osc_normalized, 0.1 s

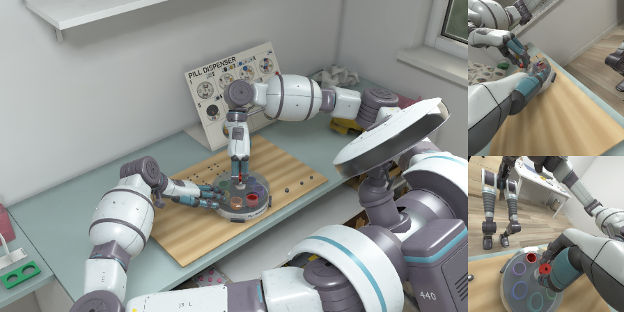R 675 -49 120, 0 -1 -100, -68 73 -1, 22, tips 21 35 153, 34 75 155, 9 79 154. L 683 155 51, 1 -4 -100, 10 99 -4, 36, tips 72 -128 92, 37 -178 119, 6 -192 122. Base. Camera -297 808 1147, 61 -52 -59, -65 -76 0

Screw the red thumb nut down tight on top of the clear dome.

[-0.001, 0.000, -0.013, 0.000, 0.000, 0.000, 0.89, 0.000, 0.000, 0.000, 0.000, 0.000, 0.000, 0.000, 0.000, 0.000, 0.000, 0.000, 0.000, 0.000, 0.000, 0.000, 0.64, 0.000, 0.000, 0.000, 0.000, 0.000, 0.000, 0.000, 0.000, 0.000, 0.000, 0.000, 0.000]
